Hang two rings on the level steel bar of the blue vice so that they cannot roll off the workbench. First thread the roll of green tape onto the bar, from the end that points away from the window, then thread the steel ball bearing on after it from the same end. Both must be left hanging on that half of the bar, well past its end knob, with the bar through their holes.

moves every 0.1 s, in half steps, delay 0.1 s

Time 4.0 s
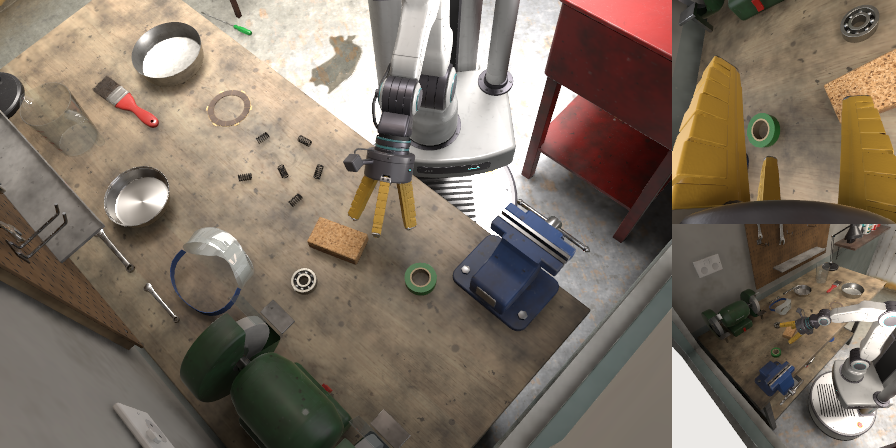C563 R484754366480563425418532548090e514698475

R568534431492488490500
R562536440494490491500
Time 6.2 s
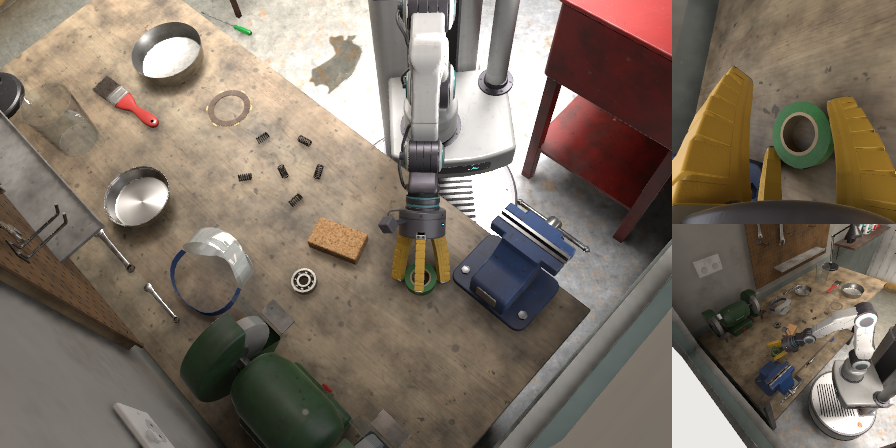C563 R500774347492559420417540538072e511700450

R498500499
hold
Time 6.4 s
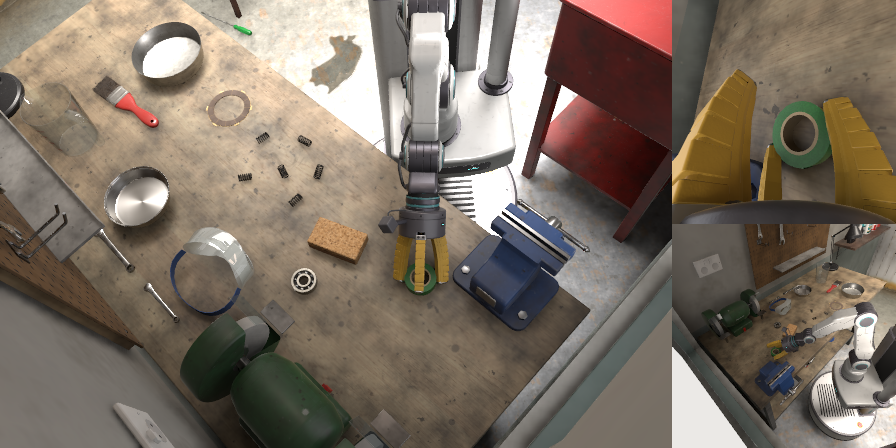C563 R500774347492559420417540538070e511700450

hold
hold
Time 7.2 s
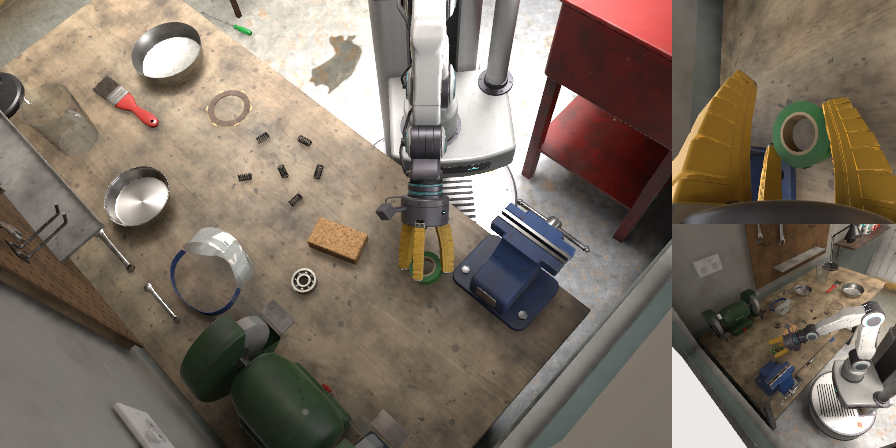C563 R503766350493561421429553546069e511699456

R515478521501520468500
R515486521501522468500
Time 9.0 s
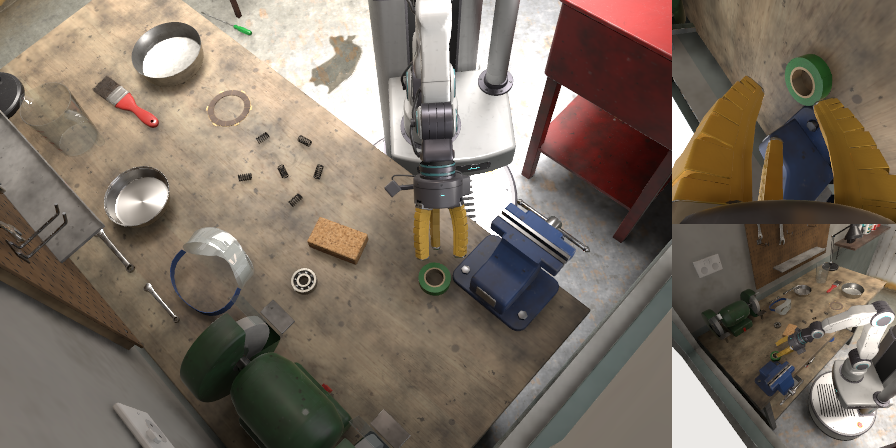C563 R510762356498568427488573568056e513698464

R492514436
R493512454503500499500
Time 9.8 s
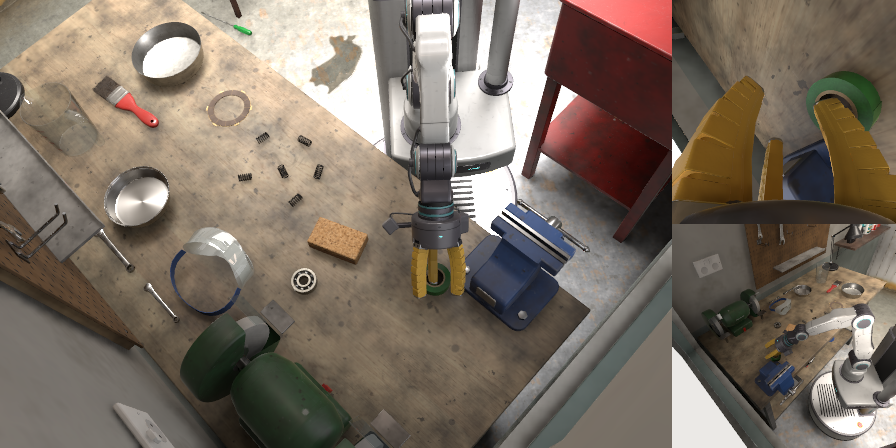C563 R508769342497571429489570571056e512701447

R466500503500508500500
R463502503500508500500
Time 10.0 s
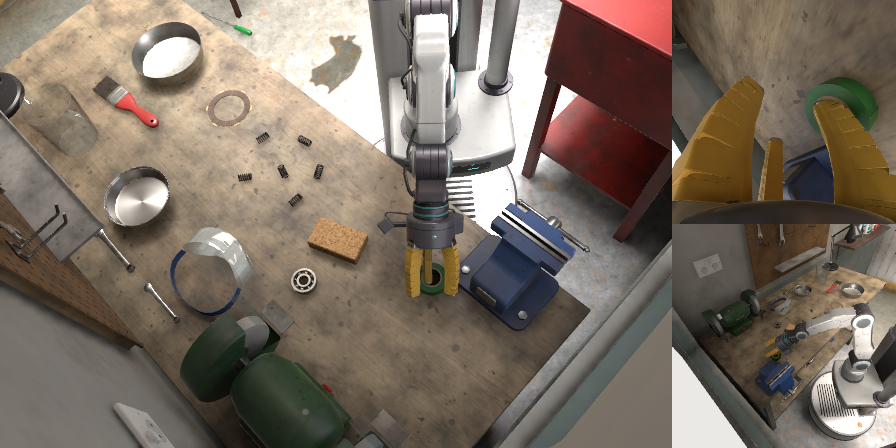C563 R504769342495571429490570571056e511701447

R463500503500508500500
R466498503500506500500
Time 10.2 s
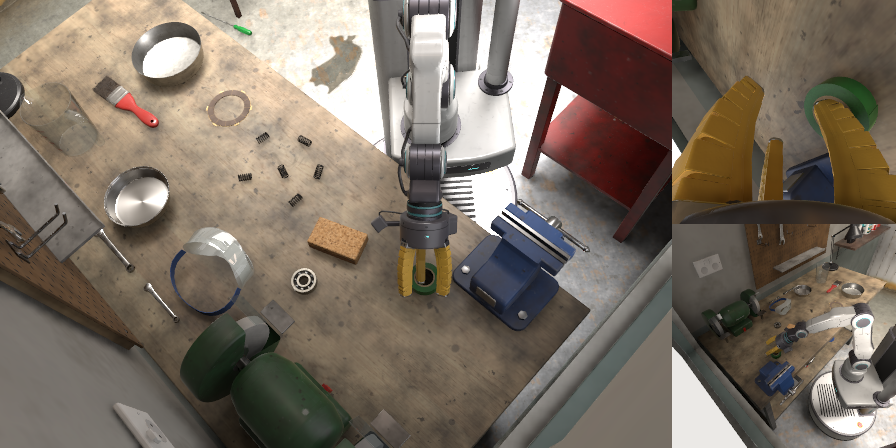C563 R501770343493571430493570571056e511701447

R483486501500498504500
R499476502498490511500
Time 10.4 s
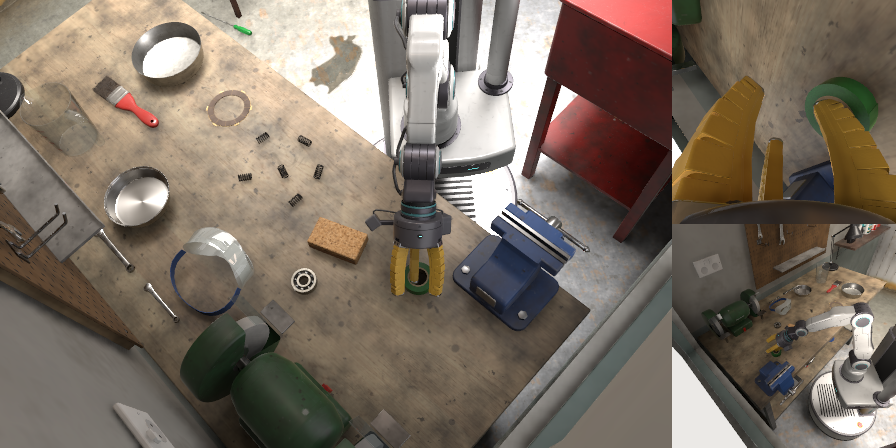C563 R498769343492571430493570571056e510701447

R505476503498484515500
R503482507497480520500
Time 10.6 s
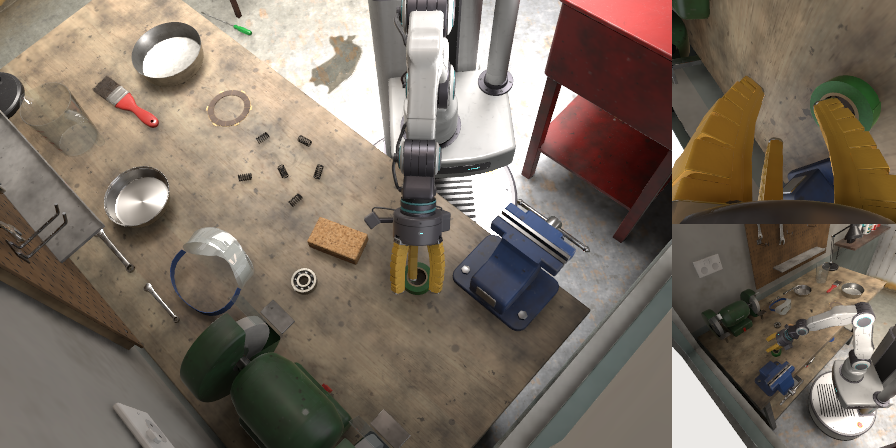C563 R498766343492570429487570570056e510701448

R500492507497478524500
R498496511498476527500
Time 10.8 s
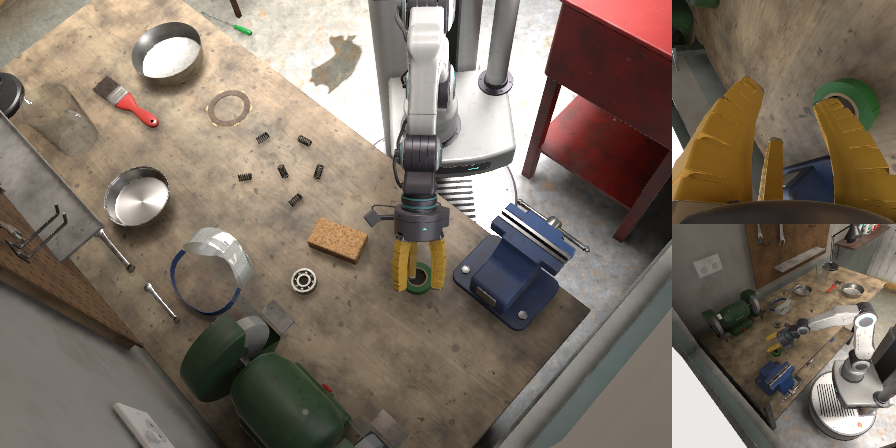C563 R499765344492568427476569568056e510700450

R497500510497476528500
R495500511497476528500
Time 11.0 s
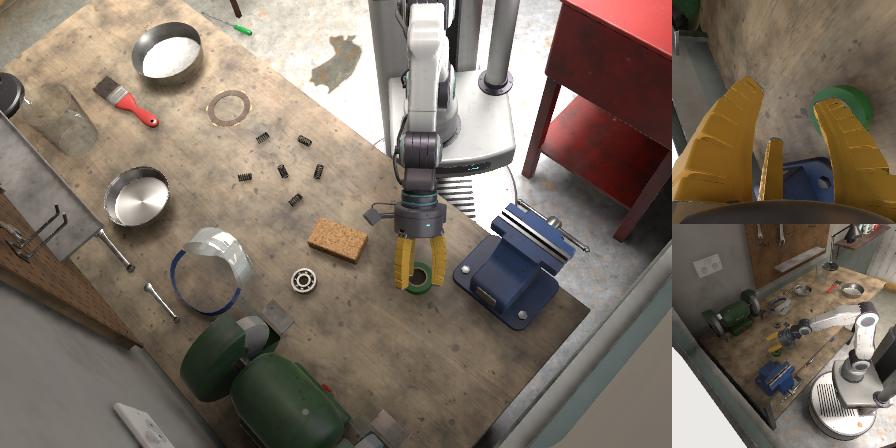C563 R499764345492567426463567564056e510700451

R497500510497476528500
R497498510497478528530
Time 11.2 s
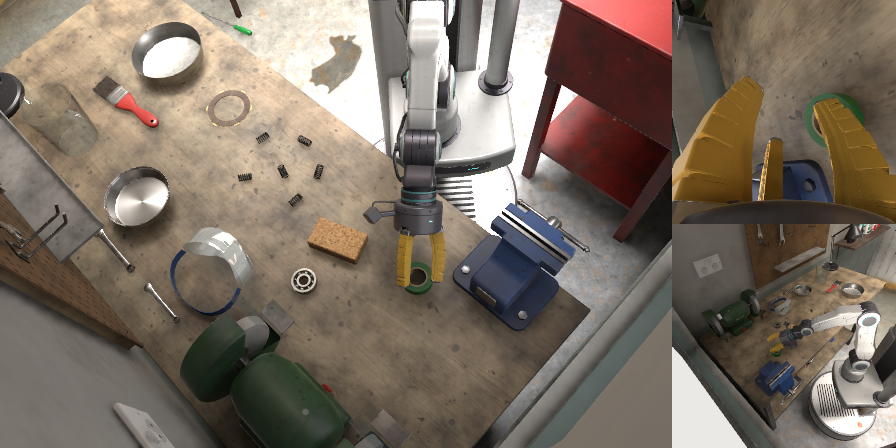C563 R498764346491565424450563560056e511700453

R495500511497478528500
R497500512497478528500
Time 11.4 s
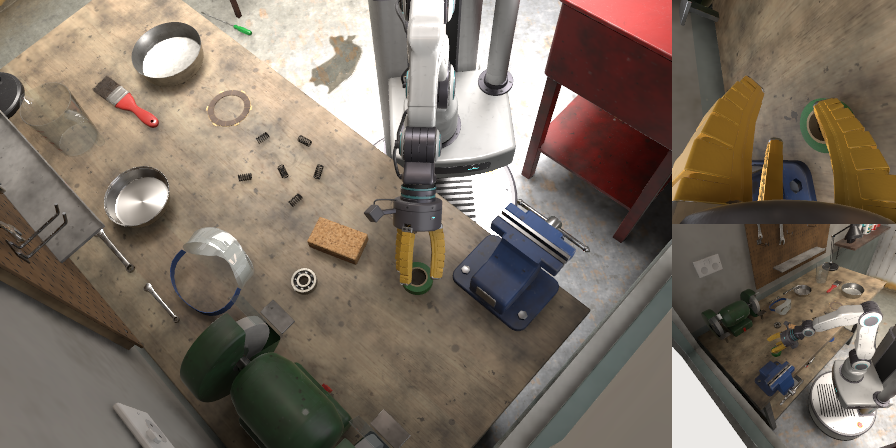C563 R498764347491563423439557554056e511699454

R498500511498480527500
R498500508499482525500
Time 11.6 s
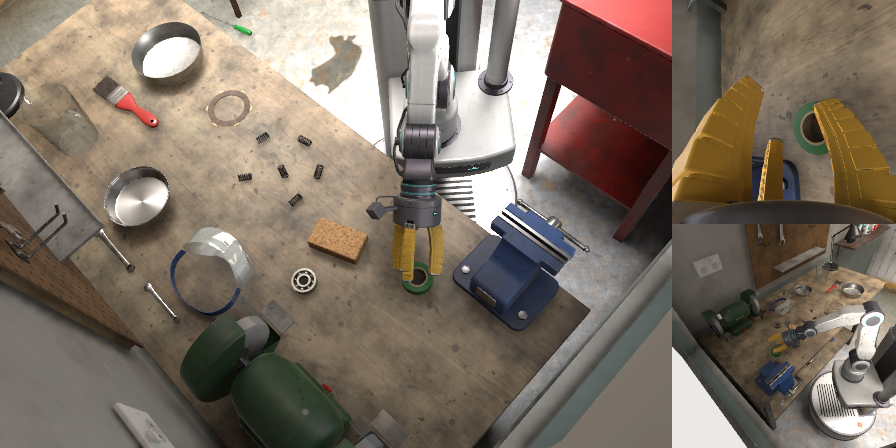C563 R498764349490561421428551548060e511699456

R497500505499486521500
R497500505499490513500
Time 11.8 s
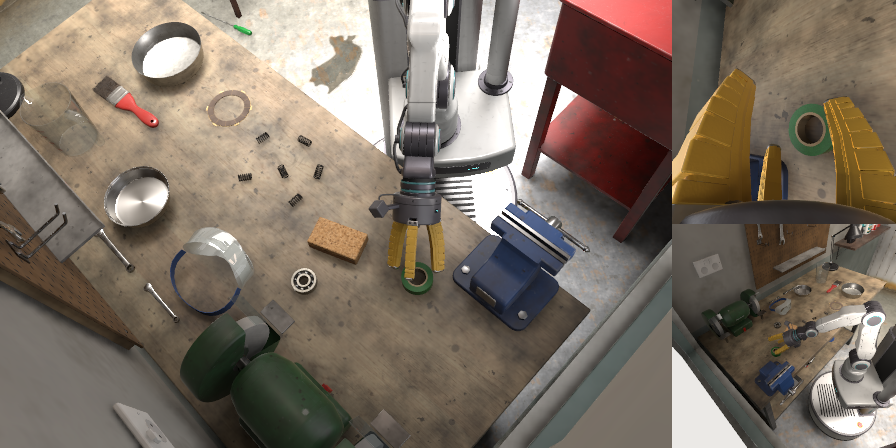C563 R498764350490560420421544543076e511699457

R499500502500494507500
R500500500501498503500
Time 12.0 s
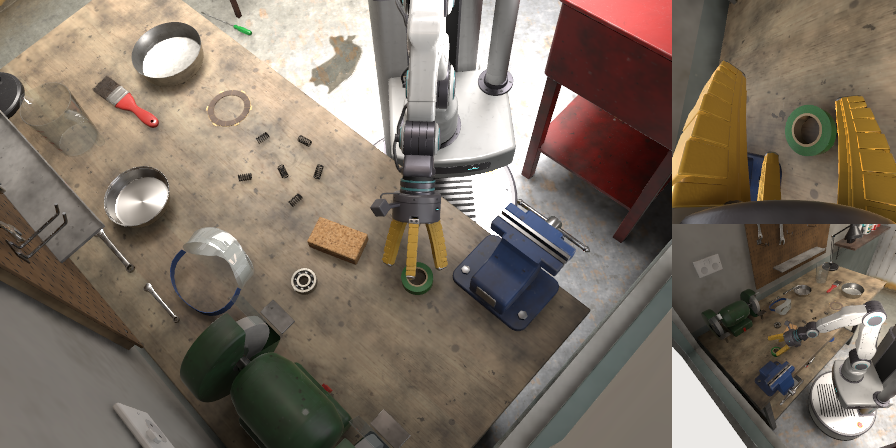C563 R498764350490559420418541540087e511699458

hold
R498500499
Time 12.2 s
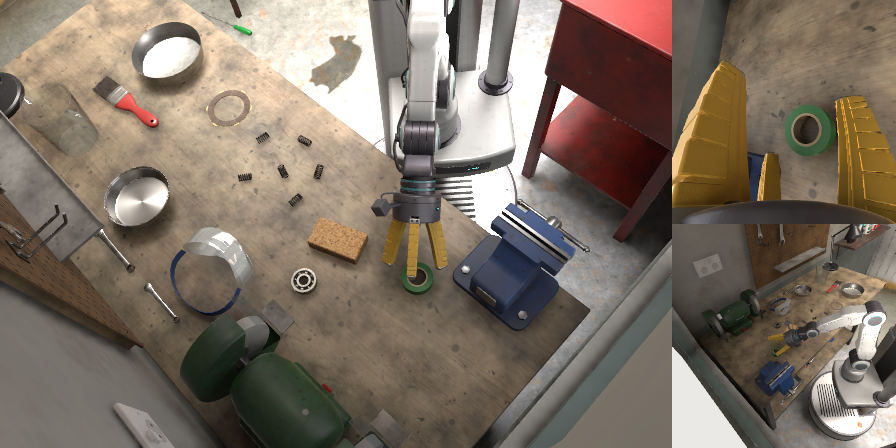C563 R498764350490559420418540540087e511699458

hold
hold
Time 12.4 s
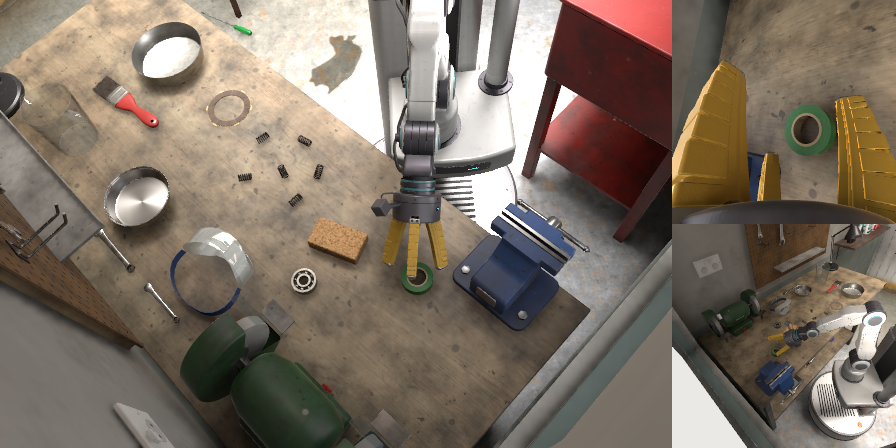C563 R498764350490559420418540540087e511699458

hold
hold
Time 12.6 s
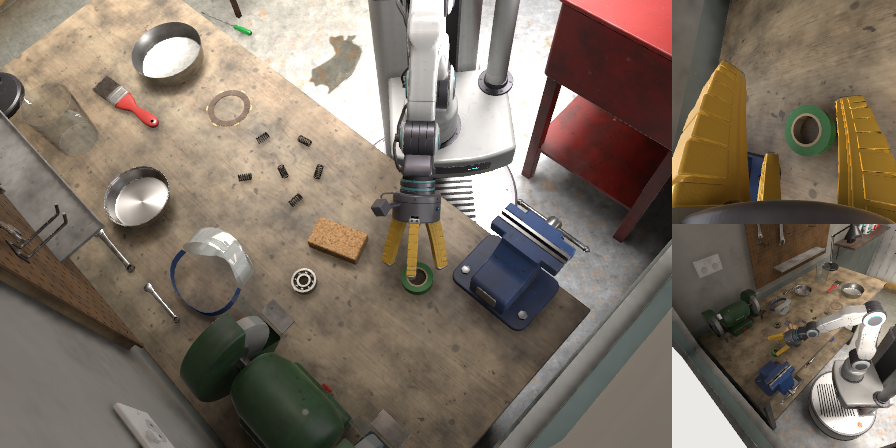C563 R498764350490559420418540540087e511699458

hold
R501516494
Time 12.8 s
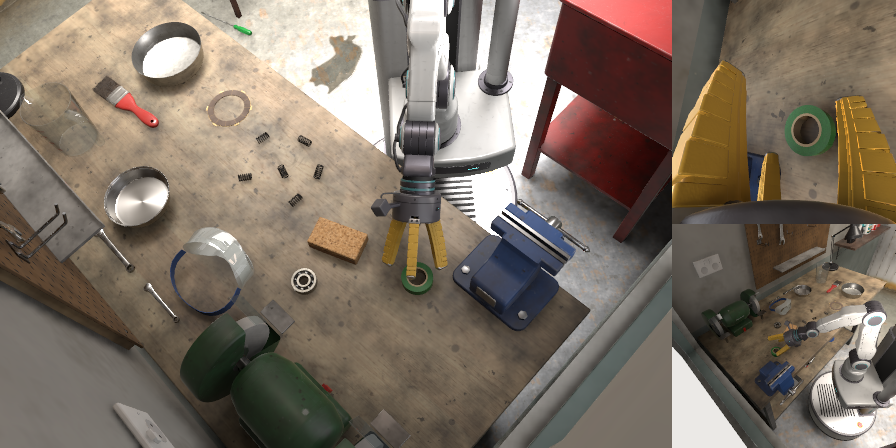C563 R498764350490559420418540540087e511699458

R503532488500498500500
R504536486
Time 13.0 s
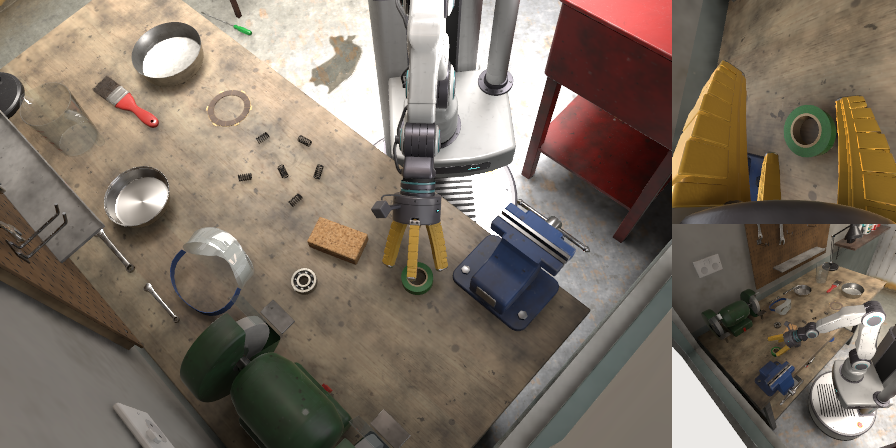C563 R498766349490559420418540540087e511699457

R503530488
R501526491
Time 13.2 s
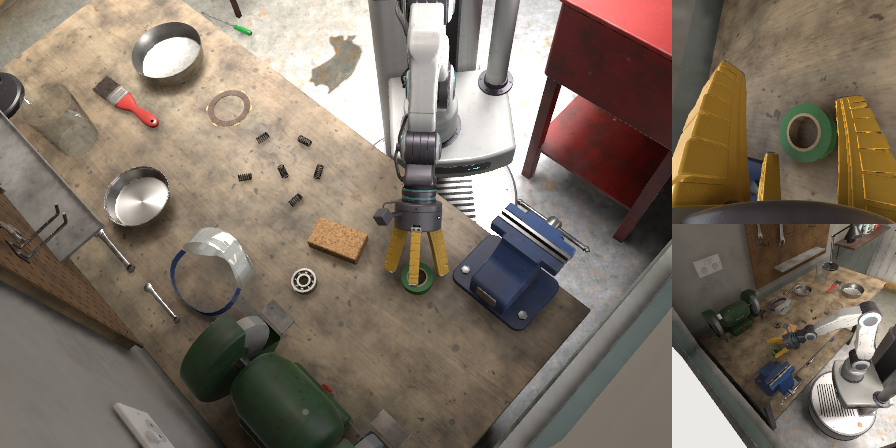C563 R498770348491559420417540539087e511699454

R500522493
R499514497
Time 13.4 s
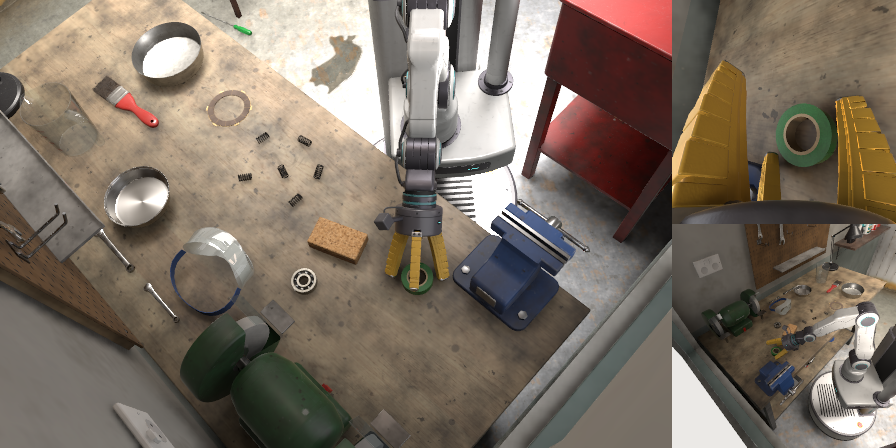C563 R498773347491559420417540539087e510700452

hold
hold
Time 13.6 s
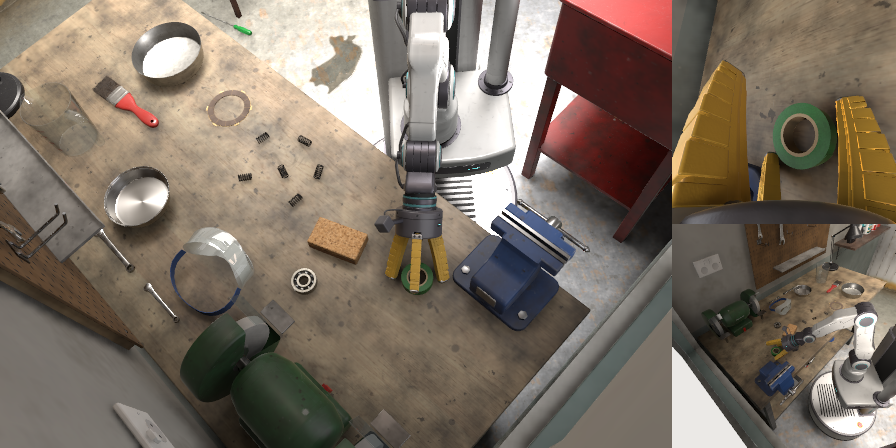C563 R499774347491559420417540539087e510700450

R498500499500500500468
hold
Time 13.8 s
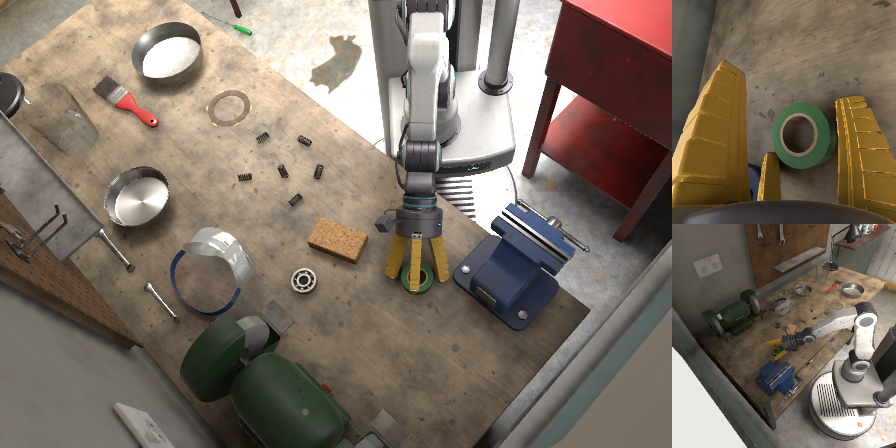C563 R499774347491559420417540539087e510700450

hold
hold
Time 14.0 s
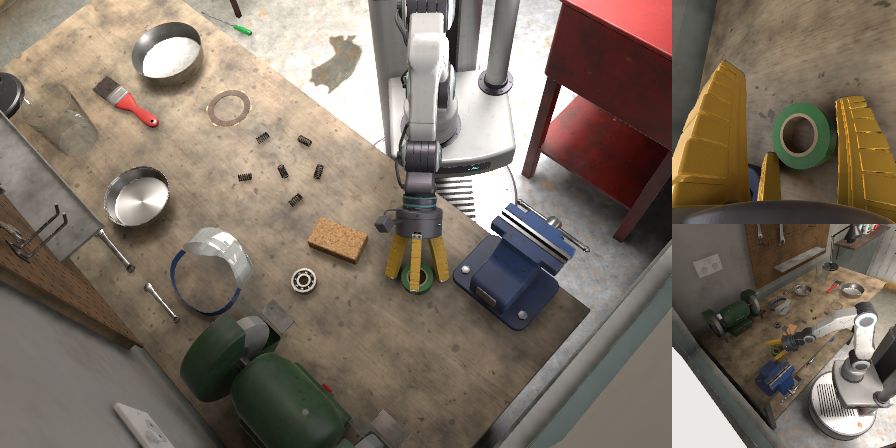C563 R498774347491559420417540539087e510700450

hold
hold
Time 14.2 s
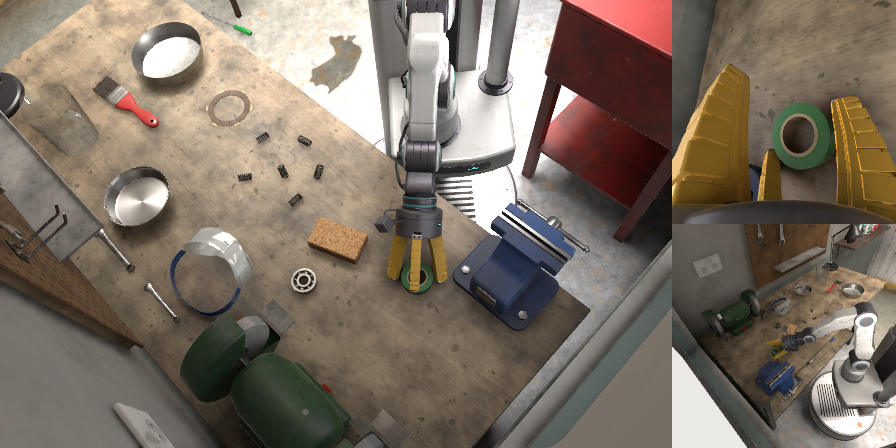C563 R498774347491559420417540539077e510700450

hold
hold
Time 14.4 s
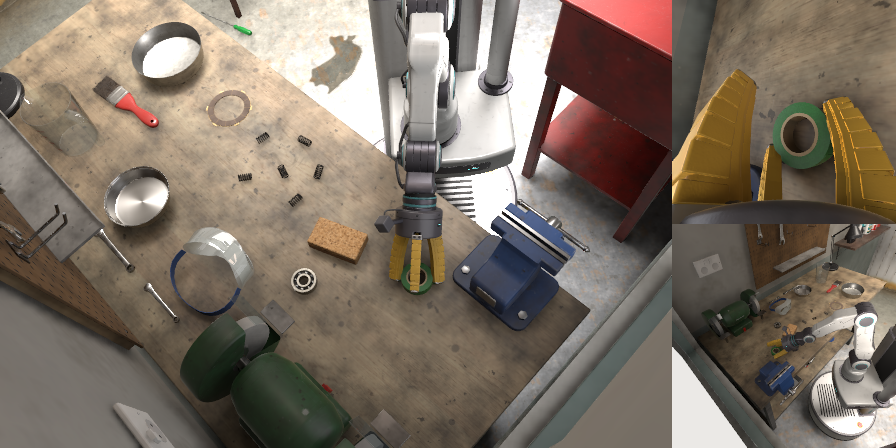C563 R498774347491559420417540539070e510700450

hold
hold
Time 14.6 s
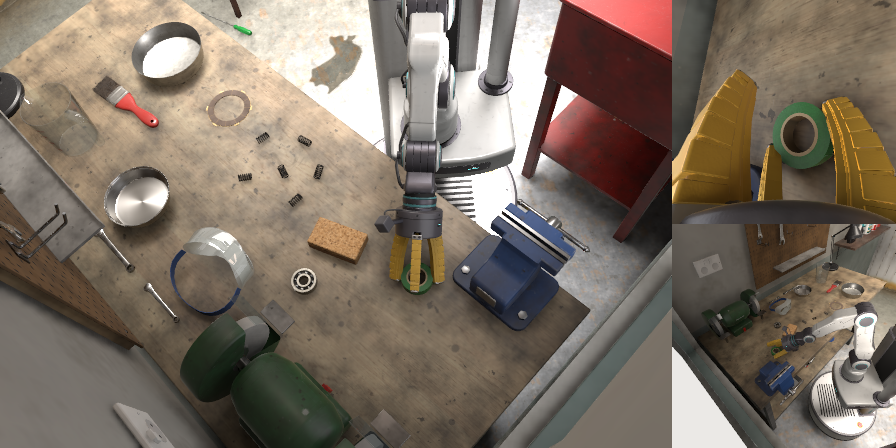C563 R499774347491559420417540539069e510700450

R502488504500504496500
R505476508500508488500
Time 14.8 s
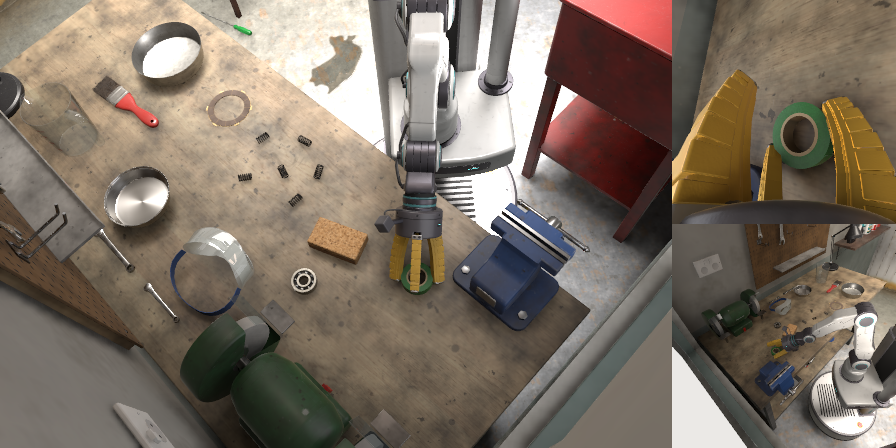C563 R499774347491559420418541539069e510700450

R509464512500512481500
R511462516500514477500
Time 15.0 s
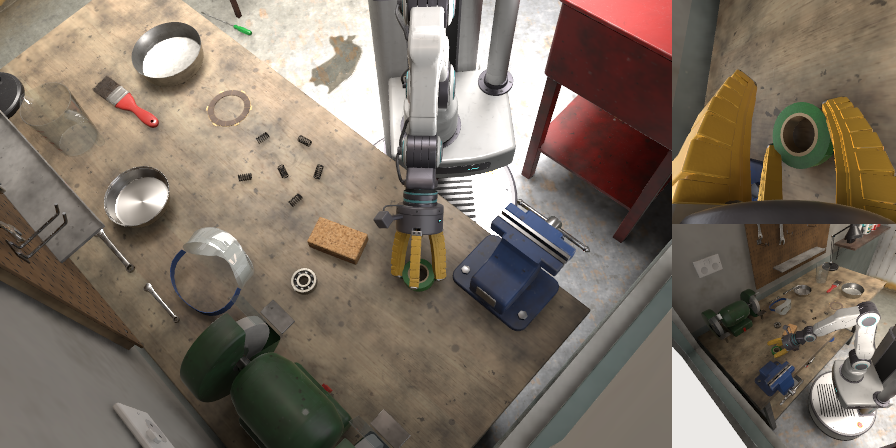C563 R499770348491560420421545542069e511700452

R513464517501518472500
R515468518502520471500
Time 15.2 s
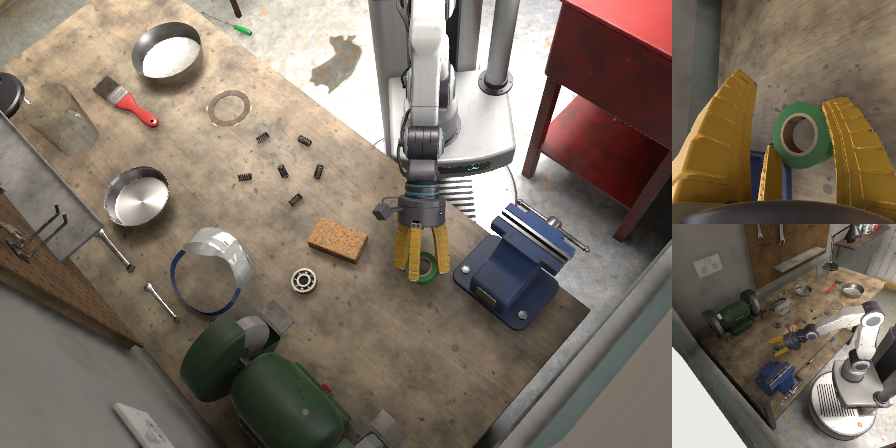C563 R501766350492560421429552547069e511699456

R515476521502520471500
R515484521502520471500
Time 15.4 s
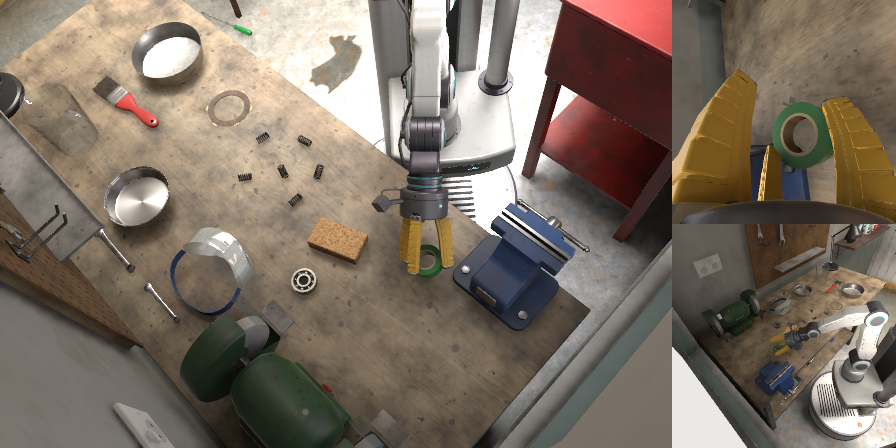C563 R502763352493562422439559552069e512698460

R516492519503520469500
R516498519503520469500
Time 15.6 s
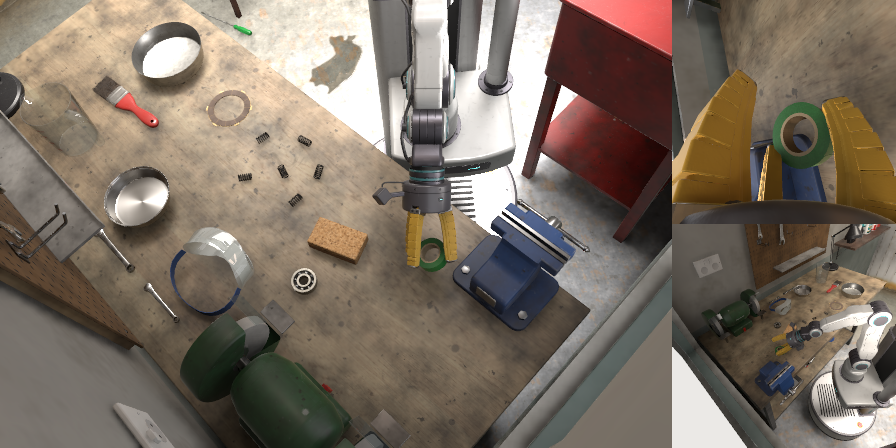C563 R504761355494563422450565557069e512698463

R515500521502520471500
R515502521502520471500
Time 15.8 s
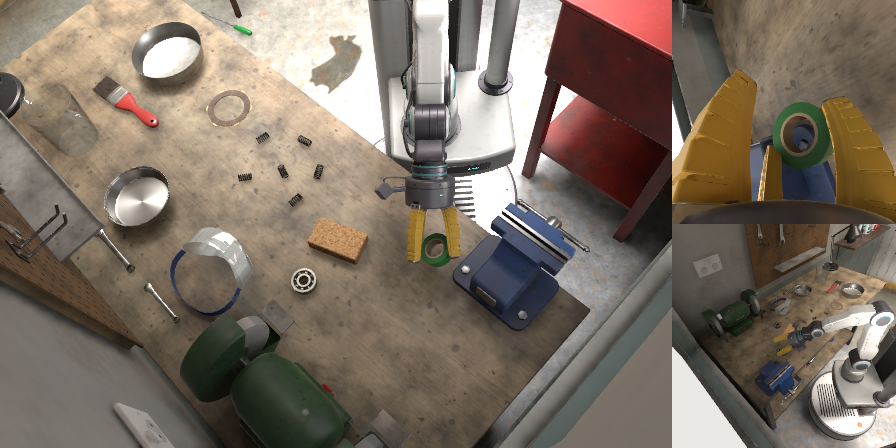C563 R506761357495564423462570561069e512698465

R515502521504520470500
R516500519504522470500
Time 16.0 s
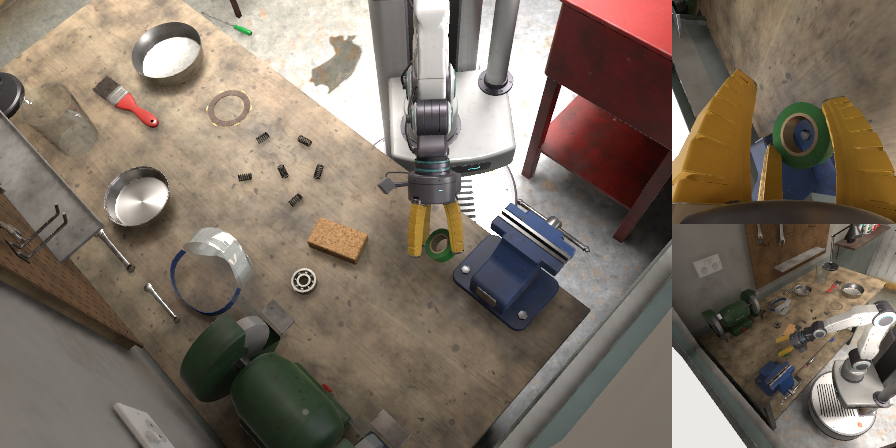C563 R507761359496565424475573564069e513698467

R516500519504522470500
R515502521503522472500
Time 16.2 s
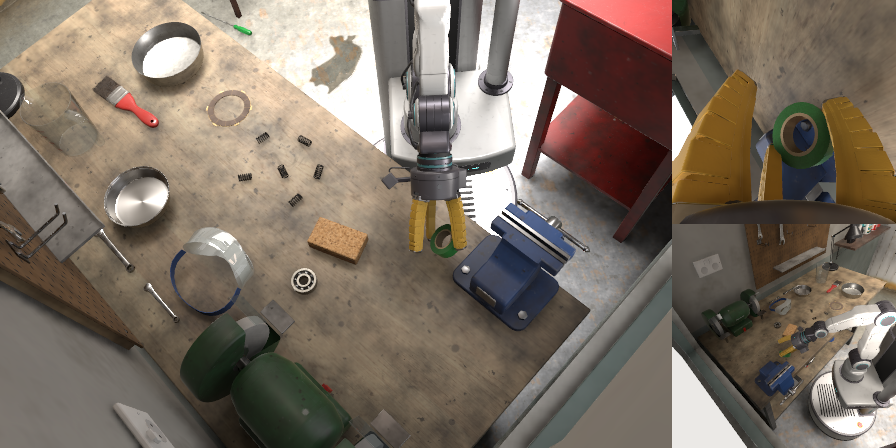C563 R509761362497566425489574566069e513698469

R515504521503520472500
R515502521503522472500
